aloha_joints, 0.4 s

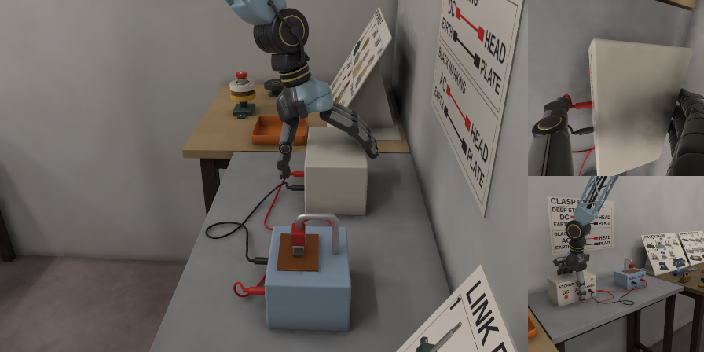R joints -42 53 -21 96 10 21 39, 765 288 76, 29 -10 -95, 91 -28 30, 152, tips 0 -91 176, 30 101 171, 0 101 171, -30 102 171. Torso joints 581. Camera 502 -650 547, 13 88 -46, 99 -17 -5
[-0.725, 0.923, -0.364, 1.682, 0.167, 0.367, 0.679, 1.00, 0.000, -0.091, 0.176, 0.030, 0.101, 0.171, 0.000, 0.101, 0.171, -0.030, 0.102, 0.171, 0.581]

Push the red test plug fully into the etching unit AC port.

[-0.738, 0.924, -0.375, 1.690, 0.163, 0.354, 0.684, 1.00, 0.000, -0.114, 0.161, 0.030, 0.110, 0.165, 0.000, 0.110, 0.165, -0.030, 0.110, 0.165, 0.581]
